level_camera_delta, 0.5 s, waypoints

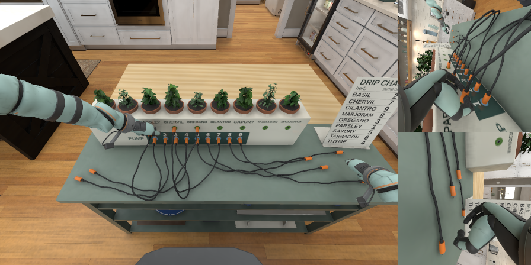R 575 577 301, 61 78 15, -25 1 97, 8, tips 15 25 91, 14 55 92, 5 36 62. L -187 521 436, -1 89 46, -100 0 -1, 3, tips 14 -28 90, 15 -49 91, 6 -38 52. Base. Head 0 45. Camera 1411, 0 76 65, 100 0 0

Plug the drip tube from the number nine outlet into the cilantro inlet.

R562521488502516498501t500501500i500500500m500500500 L500500500500500500497t501493497i501507496m500500500
